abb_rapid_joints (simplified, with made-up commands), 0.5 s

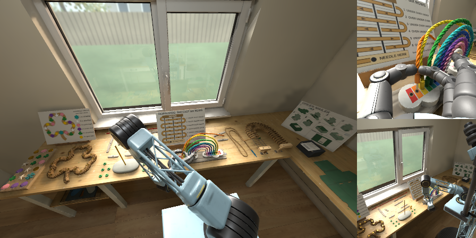R joints -44 67 -7 133 -104 87 -69, 570 51 89, 80 -59 -3, -59 -80 0, 2, tips 0 -11 160, 30 95 176, 0 15 160, -30 95 177. Torso joints 505. Base. Camera 23 188 906, 75 -14 -65, -19 -98 0
MoveAbsJ [-44.3,66.8,-6.7,133.4,-103.9,86.7,-69.4], v10, fine, tool0;
g_MoveTo 1.9;
Set_thumb [0.0,-10.7,159.5];
Set_index [30.3,94.6,176.2];
Set_middle [0.0,14.5,160.1];
Set_ring [-30.3,94.8,176.5];
Set_torso [504.8];
Set_base [0.0,0.0,0.0];

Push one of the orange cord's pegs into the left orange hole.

MoveAbsJ [-43.2,68.3,-6.6,132.1,-104.8,86.9,-68.9], v30, fine, tool0;
g_MoveTo 0.0;
Set_thumb [0.0,6.4,146.9];
Set_middle [0.0,-11.7,143.5];
Set_ring [-30.3,95.6,176.0];
